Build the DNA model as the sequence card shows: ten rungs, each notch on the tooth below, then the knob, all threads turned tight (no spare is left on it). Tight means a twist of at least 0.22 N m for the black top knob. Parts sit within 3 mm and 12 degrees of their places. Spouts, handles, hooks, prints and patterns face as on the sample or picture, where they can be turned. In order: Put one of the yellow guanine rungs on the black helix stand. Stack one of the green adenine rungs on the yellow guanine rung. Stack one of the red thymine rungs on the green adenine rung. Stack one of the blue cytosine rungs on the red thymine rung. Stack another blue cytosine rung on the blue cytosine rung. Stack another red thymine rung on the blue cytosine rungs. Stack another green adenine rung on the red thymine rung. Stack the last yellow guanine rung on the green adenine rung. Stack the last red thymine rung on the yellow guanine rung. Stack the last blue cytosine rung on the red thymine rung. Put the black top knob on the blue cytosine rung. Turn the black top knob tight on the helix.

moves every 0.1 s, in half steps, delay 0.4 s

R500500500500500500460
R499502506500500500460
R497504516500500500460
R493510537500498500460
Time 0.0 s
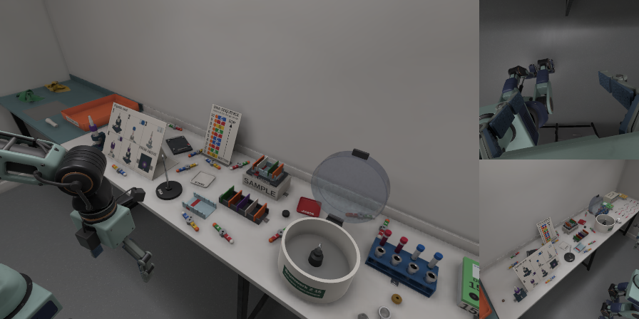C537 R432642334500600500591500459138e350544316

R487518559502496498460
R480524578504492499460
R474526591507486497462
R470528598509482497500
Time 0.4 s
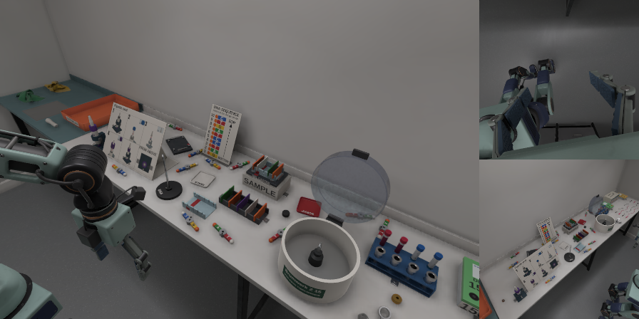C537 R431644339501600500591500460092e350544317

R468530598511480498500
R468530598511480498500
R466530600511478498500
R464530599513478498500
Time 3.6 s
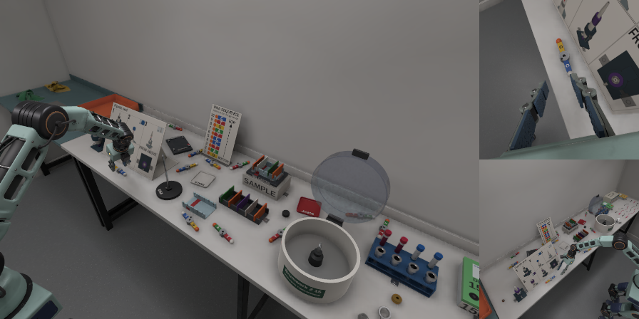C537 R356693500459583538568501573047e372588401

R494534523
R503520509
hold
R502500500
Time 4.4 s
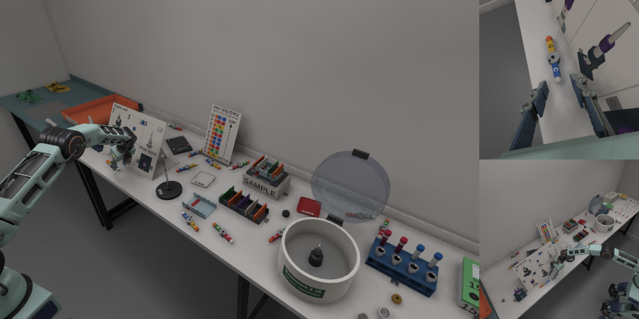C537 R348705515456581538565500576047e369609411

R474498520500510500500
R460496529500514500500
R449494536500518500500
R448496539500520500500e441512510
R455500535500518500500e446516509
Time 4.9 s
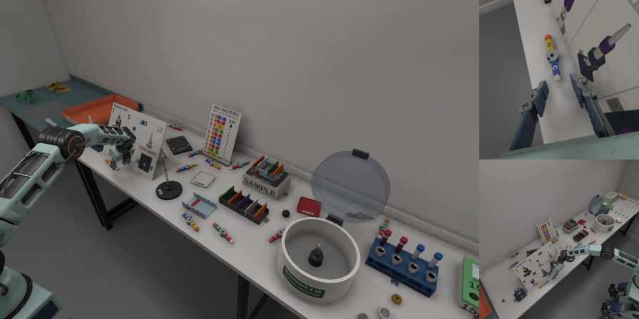C537 R347705517457581539567500574047e366609411

R462506528500514498500e464518506
R478518518502510498500e483518505
R490534508502504500500e493524505
R500536502
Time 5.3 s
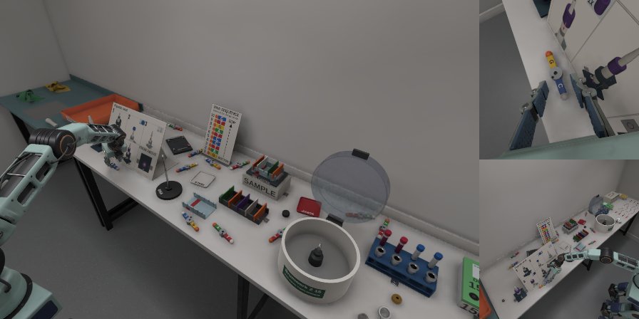C537 R336704524462581544576501565047e356612414

R500528500
R500514500
hold
hold
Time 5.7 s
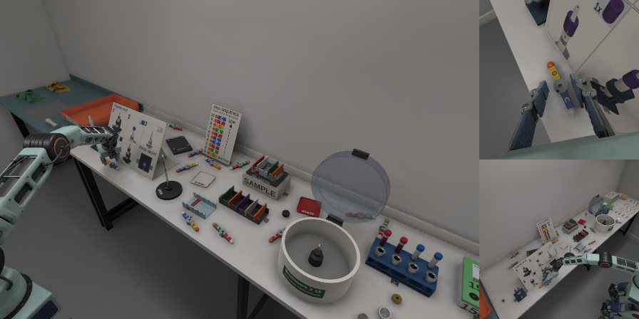C537 R332711527465582546580500560047e353618415

R502500500500500500472
hold
hold
hold
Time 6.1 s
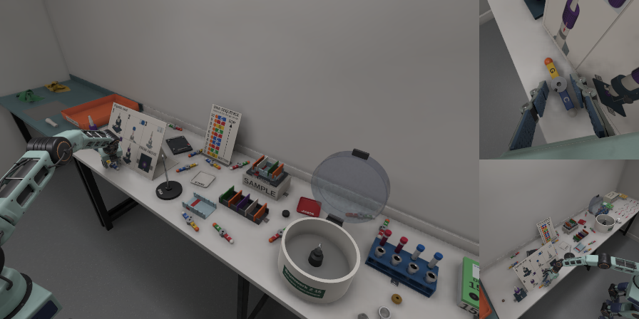C537 R332712527465581546580500560047e353619415

hold
hold
hold
hold
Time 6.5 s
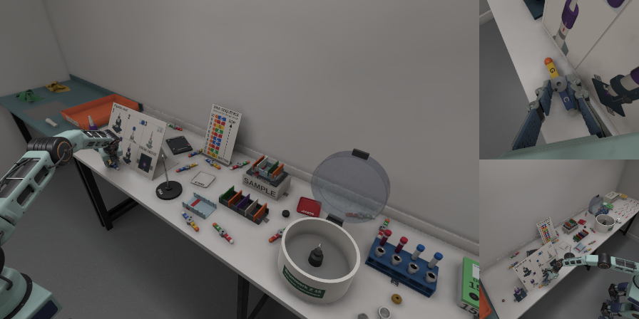C537 R332712527465581546580500560029e353619415

R503490496
R507478493
R523460486
R536450478498502500500
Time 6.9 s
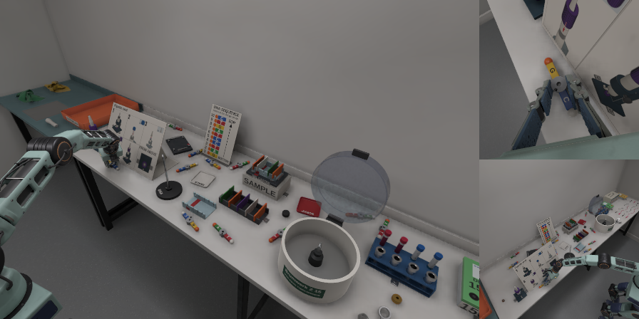C537 R332712527465581546580500560029e353619415

R550438468498504500500
R562432462500506500500
R568430459500508500500
R571432458498510500500
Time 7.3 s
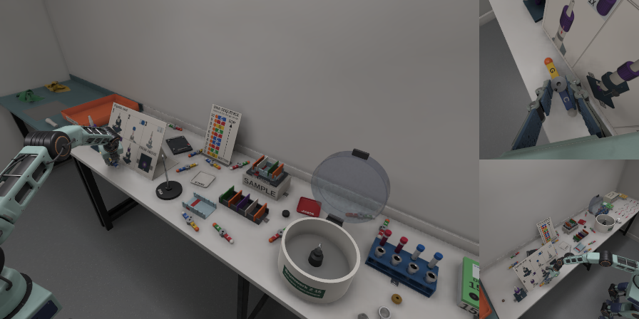C537 R337705525465581547580500560029e356610413

R568436459498510500500
R570436460498508502500e519442461
R573436458498508502500
R575436459498510500500
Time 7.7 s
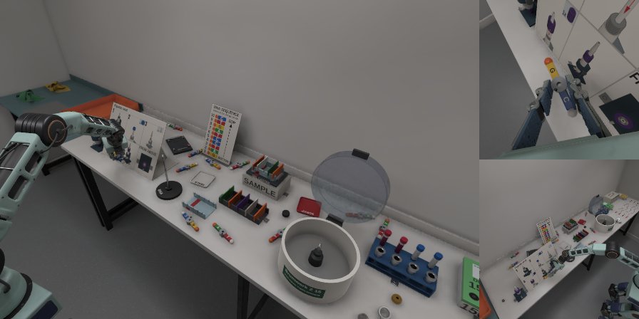C537 R353688515469581550584499554029e363591405

R573438458500510500500
R575438459500510500500
R577440457498510500500
R576440459498510500500
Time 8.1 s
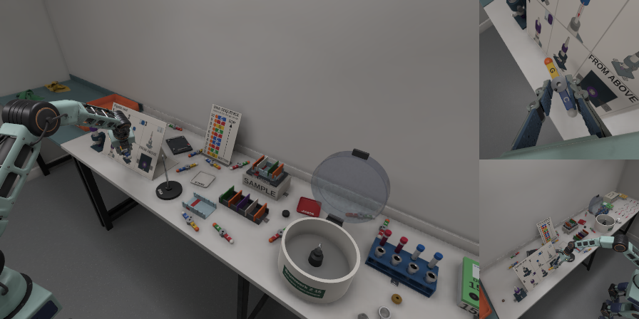C537 R367676507472581551588500548029e367579396

R576442459500510500500
R579444457500510500500
R579446457500508500500
R581448458498508500500e509480471
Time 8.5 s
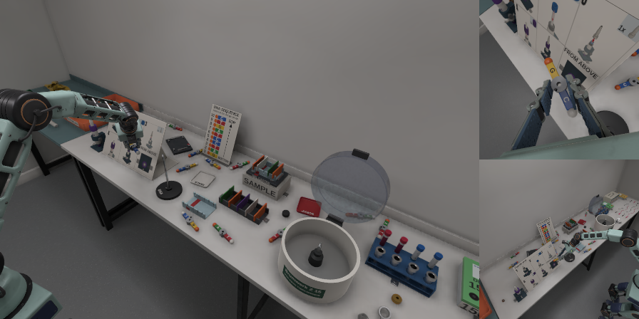C537 R385661497477581553592500540029e371569386

R585456456498508500500e512486476
R583466458500506500500e520492477
R576488461500504500500
R563508467
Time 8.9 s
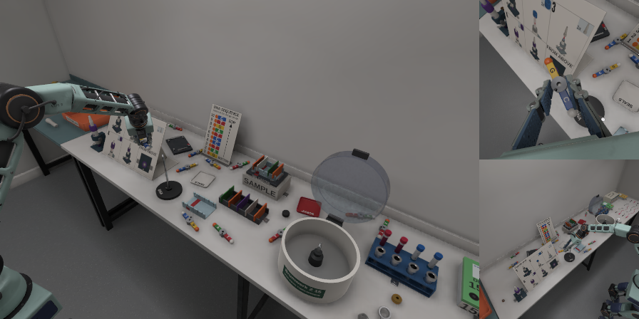C537 R401651488480581554594500535029e374564378

R538520480
R518520491
R505512497
R500504500
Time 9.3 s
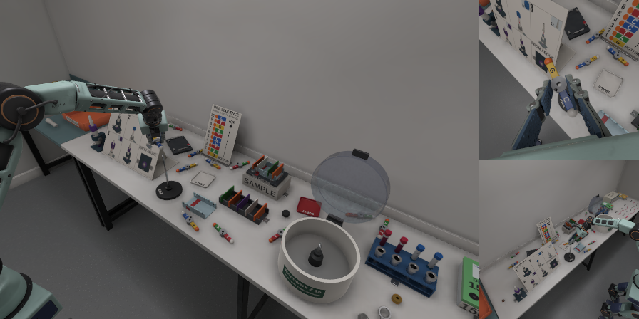C537 R418648479482581555595500532029e380563374

hold
hold
R498510500
R496520497
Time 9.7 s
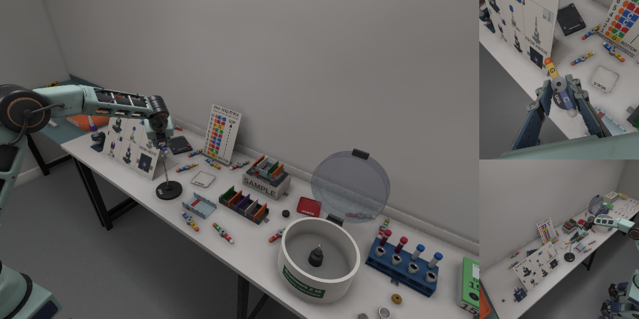C537 R419650478482582555595500532029e381564375

R494526497500502500500
R496526497
R498524498
R500518500
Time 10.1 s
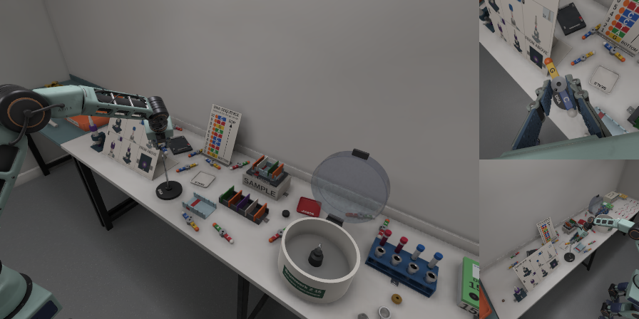C537 R419652478482582555595500532029e381564375

R500514500
R500512500
R500508500
hold
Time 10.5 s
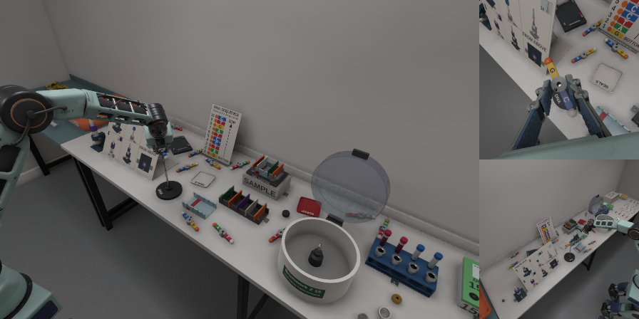C537 R418658478482582555595500531029e382565375

hold
R500510498
R498526498
R500548500
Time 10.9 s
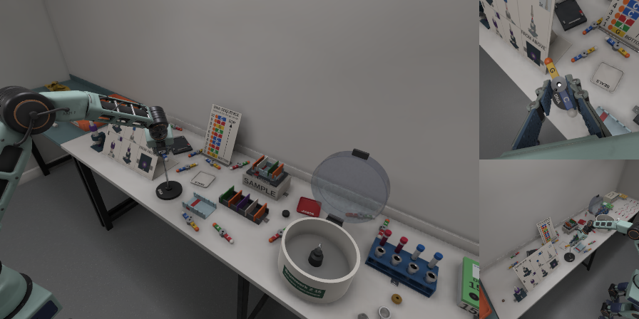C537 R418659478482582555595500531029e382566376

R500568500
R500582500
R498588500
R500588498e526536523
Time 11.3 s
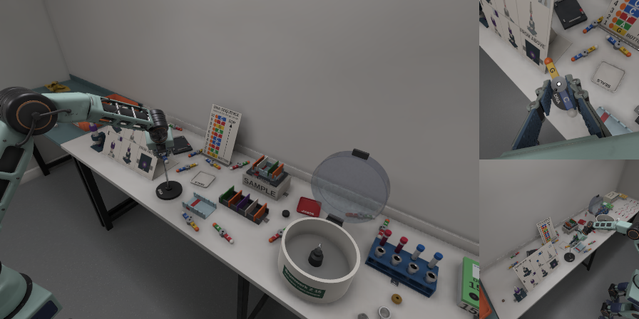C537 R418666478482582555595500531029e384567377

R500588498e526540523
R498590500e531544522
R500584498e531544518
R498570498e526540515
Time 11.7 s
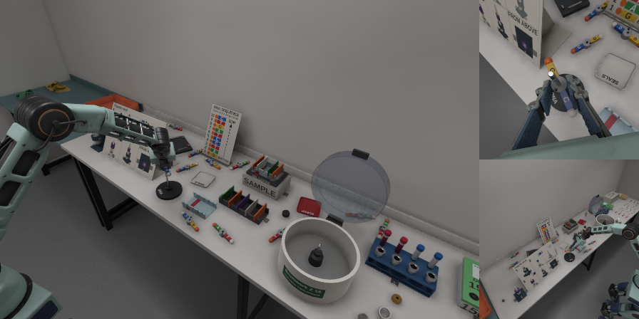C537 R418685478482581555595500531029e390574382

R498552498e518530511
R498532498e511520508
R498520500e505512505
Re501506504
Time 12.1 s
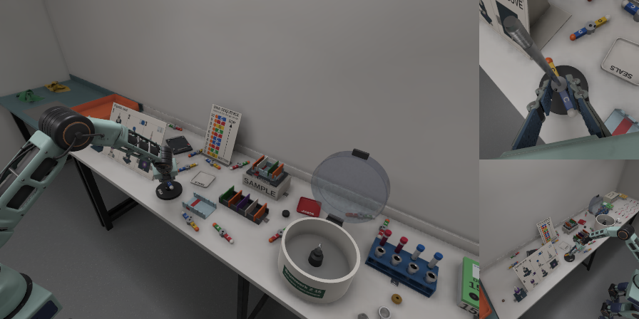C537 R418701478482581555595500531029e396584385

hold
hold
hold
R500500498500500500518
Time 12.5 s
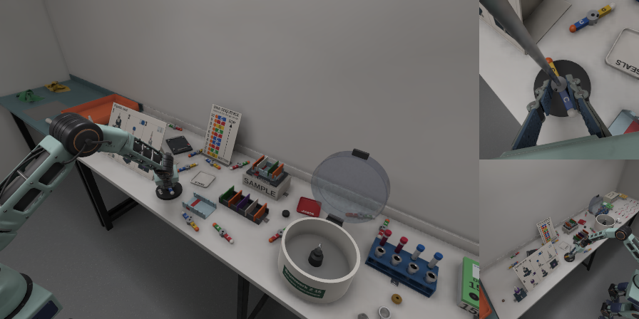C537 R418706478482582555595500531029e398587386

hold
hold
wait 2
R500500502
hold
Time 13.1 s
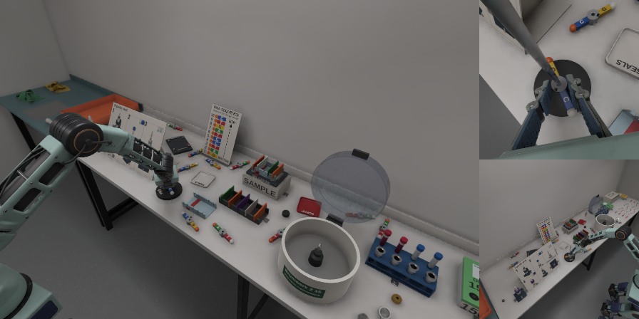C537 R418706478482581555595500531040e398587386

hold
hold
R501490496
R504480491
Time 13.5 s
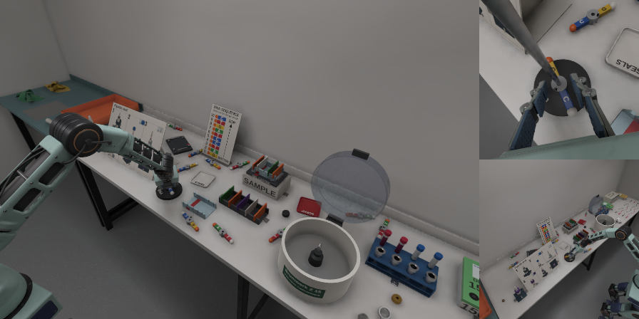C537 R418706478482581555595500531047e398587387

R516468477
R529462461
R545460443500498502500
R557466431498496500500
R568474429496494499500e513484472
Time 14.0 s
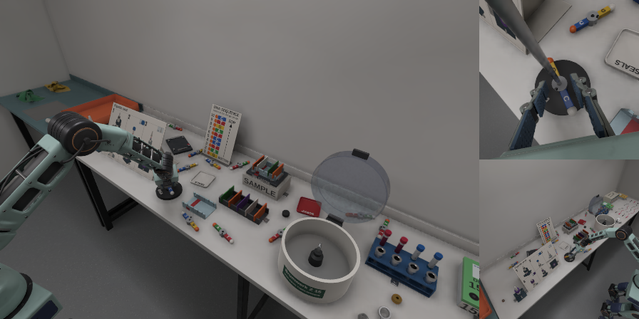C537 R420702476483582555595500531047e398584384

R574480428494492499500
R575484432494494499500
R577488433494494499500
R577492433494492499500
